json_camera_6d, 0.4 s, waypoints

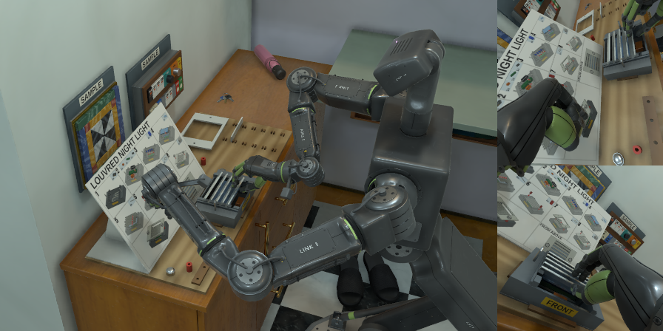R -24 58 1733, -54 52 66, -75 -66 -10, 9, tips 15 35 124, 24 60 126, 6 59 126, -10 41 65, -22 39 58. L -203 126 1543, -1 79 61, 18 60 -78, 0, tips 21 -44 80, 18 -46 124, 6 -44 74, -10 -40 66, -23 -39 60. Base. Camera 1181, 2 -80 -61
{"right": {"position": [-0.024, 0.058, 1.733], "rotation": [-0.379, 0.547, -0.747, -0.748, -0.656, -0.100], "gripper": 0.009, "thumb": [0.015, 0.035, 0.124], "index": [0.024, 0.060, 0.126], "middle": [0.006, 0.059, 0.126], "ring": [-0.010, 0.041, 0.065], "little": [-0.022, 0.039, 0.058]}, "left": {"position": [-0.203, 0.126, 1.543], "rotation": [0.984, -0.099, 0.150, 0.179, 0.601, -0.779], "gripper": 0.000, "thumb": [0.021, -0.044, 0.080], "index": [0.018, -0.046, 0.124], "middle": [0.006, -0.044, 0.074], "ring": [-0.010, -0.040, 0.066], "little": [-0.023, -0.039, 0.060]}, "base": [0.000, 0.000, 0.000]}

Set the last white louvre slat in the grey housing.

{"right": {"position": [0.015, -0.043, 1.846], "rotation": [-0.343, 0.559, -0.755, -0.868, -0.496, 0.026], "gripper": 0.007, "thumb": [0.015, 0.035, 0.124], "index": [0.024, 0.058, 0.126], "middle": [0.007, 0.058, 0.126], "ring": [-0.010, 0.040, 0.066], "little": [-0.021, 0.039, 0.060]}, "left": {"position": [-0.202, 0.126, 1.544], "rotation": [0.984, -0.099, 0.150, 0.179, 0.600, -0.779], "gripper": 0.000, "thumb": [0.022, -0.045, 0.080], "index": [0.017, -0.048, 0.124], "middle": [0.006, -0.043, 0.075], "ring": [-0.010, -0.040, 0.066], "little": [-0.023, -0.039, 0.060]}, "base": [0.000, 0.000, 0.000]}
